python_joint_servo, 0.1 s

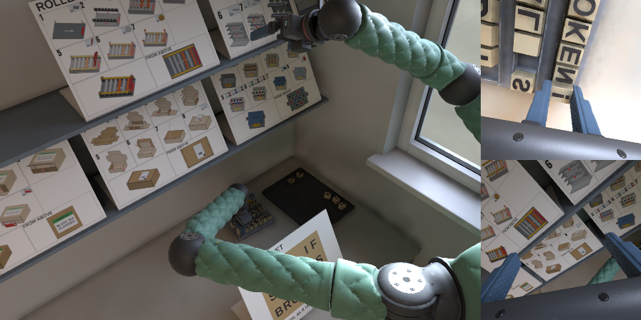R joints 115 -14 -52 80 56 -92 86, 590 440 945, 69 52 -51, 29 -84 -46, 110. L joints 81 65 -108 91 84 -63 -37, 748 548 42, 0 0 -100, -91 -42 0, 25. Torso joints 871. Base. Camera -372 644 1442, 74 -8 -67, -15 -99 -5
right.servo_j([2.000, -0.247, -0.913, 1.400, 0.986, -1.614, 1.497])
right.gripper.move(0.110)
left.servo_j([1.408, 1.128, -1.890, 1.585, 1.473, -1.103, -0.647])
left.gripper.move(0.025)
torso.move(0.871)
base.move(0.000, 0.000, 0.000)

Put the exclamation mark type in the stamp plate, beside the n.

left.servo_j([1.399, 1.126, -1.890, 1.581, 1.469, -1.093, -0.646])
left.gripper.move(0.000)
